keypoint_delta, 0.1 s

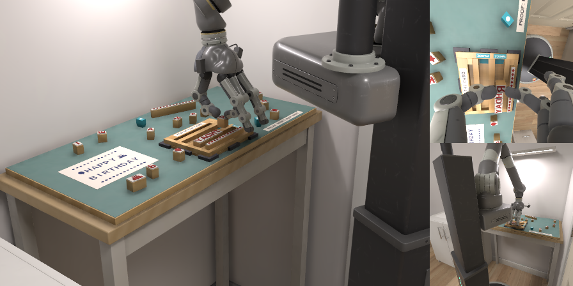R 12 449 1220, 10 99 -8, 78 -12 -62, 14, tips 0 -21 158, 30 96 176, 0 17 160, -30 97 176. Base. Camera 1387, -1 39 92, 100 1 0

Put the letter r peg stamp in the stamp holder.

R496506502517497487495499505t500505498i500500500m500492496r500500500 B500500500
